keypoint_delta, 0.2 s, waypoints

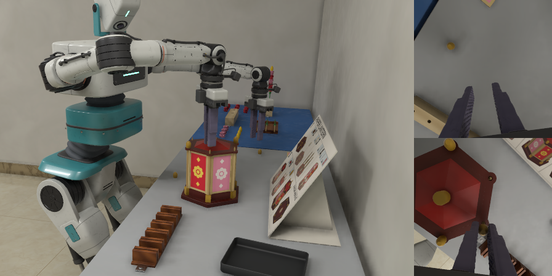R 20 345 1139, 0 100 0, 40 0 -92, 16. L 221 448 1573, 0 100 0, 57 0 -82, 32. Base. Camera 559, 1 28 96, 100 -3 0

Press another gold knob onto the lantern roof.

R500500500506500486493500514 L514524544503500500501500498 B500500500
